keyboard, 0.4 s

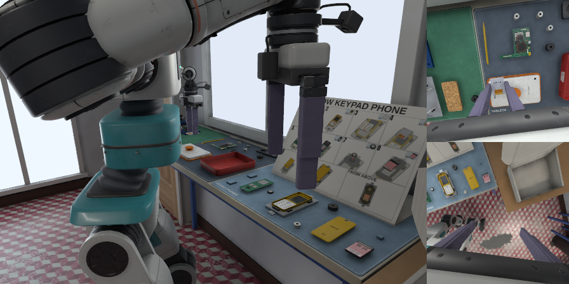R 107 154 415, 0 100 0, 8 0 -100, 128. L -107 324 1311, 0 100 1, 56 0 -83, 37. Base. Camera 1187, -1 28 96, 100 3 0

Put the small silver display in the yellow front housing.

L> d53 r1 s88 x3
